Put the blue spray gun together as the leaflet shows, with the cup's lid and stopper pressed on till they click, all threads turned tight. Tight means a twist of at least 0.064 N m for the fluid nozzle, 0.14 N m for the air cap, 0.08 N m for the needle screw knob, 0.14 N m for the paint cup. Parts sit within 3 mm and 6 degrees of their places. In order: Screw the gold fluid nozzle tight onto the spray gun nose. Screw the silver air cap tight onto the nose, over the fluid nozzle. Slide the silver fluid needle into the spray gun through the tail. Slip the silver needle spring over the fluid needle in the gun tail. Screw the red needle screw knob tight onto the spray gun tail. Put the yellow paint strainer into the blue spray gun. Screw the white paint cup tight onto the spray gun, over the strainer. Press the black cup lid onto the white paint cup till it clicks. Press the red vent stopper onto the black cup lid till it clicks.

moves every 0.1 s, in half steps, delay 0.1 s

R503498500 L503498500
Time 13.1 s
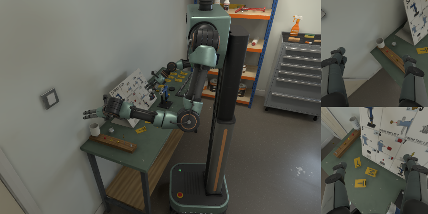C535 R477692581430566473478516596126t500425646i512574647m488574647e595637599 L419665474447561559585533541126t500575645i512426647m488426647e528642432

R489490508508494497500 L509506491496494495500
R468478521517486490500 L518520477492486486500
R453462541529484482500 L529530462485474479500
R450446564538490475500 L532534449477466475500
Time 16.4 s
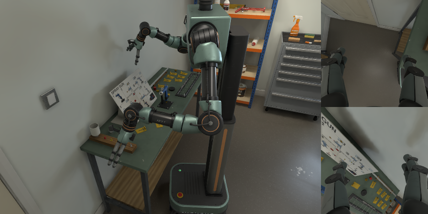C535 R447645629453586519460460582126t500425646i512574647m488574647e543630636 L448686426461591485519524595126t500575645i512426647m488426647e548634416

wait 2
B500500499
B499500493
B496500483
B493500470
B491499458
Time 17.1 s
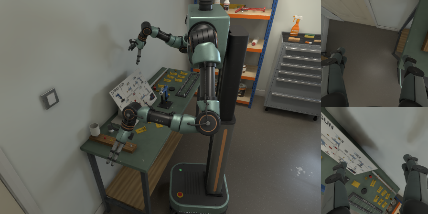C535 R451645632454586521462460583126t500425646i512574647m488574647e546630637 L446686430461591487522523595126t500575645i512426647m488426647e546634417

B489499448
B487499439
B485500433
B484500427
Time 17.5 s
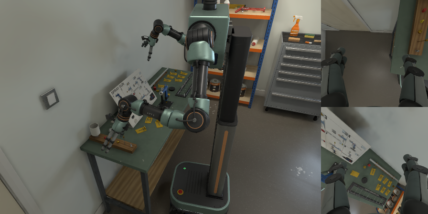C535 R475645649458586528476460588126t500425646i512574647m488574647e568630639 L438686450459591493537524590126t500575645i512426647m488426647e536634420

B483500421
B483500419
B482500418
B483500421
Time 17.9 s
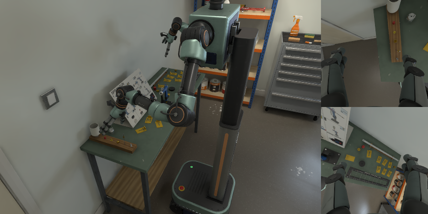C535 R513645666465586537496460591126t500425646i512574647m488574647e600630635 L432686481459591502556524579126t500575645i512426647m488426647e521634429

B483500424
B485500431
B486500438
B489500445
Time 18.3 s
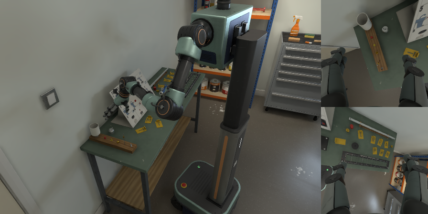C535 R552645673474586543516460590126t500425646i512574647m488574647e631630624 L433686510460591511572524565126t500575645i512426647m488426647e509635441

B491499456
B493499465
B495500479
B498500490
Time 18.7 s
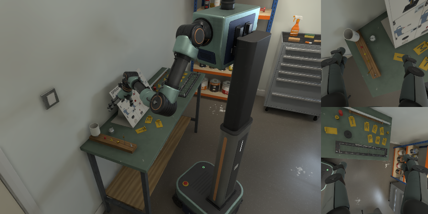C535 R574645674479586546527460588126t500425646i512574647m488574647e648630615 L436686526462591516579524556126t500575645i512426647m488426647e502635450

hold
hold
hold
hold
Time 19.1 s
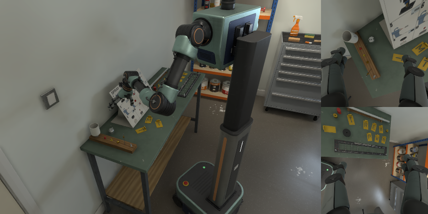C535 R575645674480586546528460587126t500425646i512574647m488574647e650630613 L436686528462591516580524556126t500575645i512426647m488426647e501635451

hold
hold
R502504499e497508500 L502504499e500508503
R502516499e497520500 L502516499e500520503
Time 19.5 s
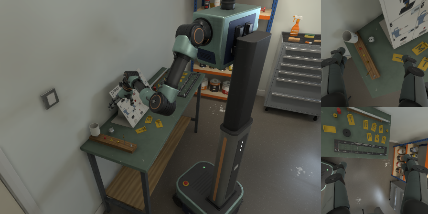C535 R576645674480586546528460587126t500425646i512574647m488574647e650630613 L436686528462591516580524555126t500575645i512426647m488426647e501634451

R502530499e497534500 L500532500e500534503
R502542499e499542498 L500542500e501542502
R502552499e498550494 L502552499e505548504
R502550499e498548494 L503550498e505546504
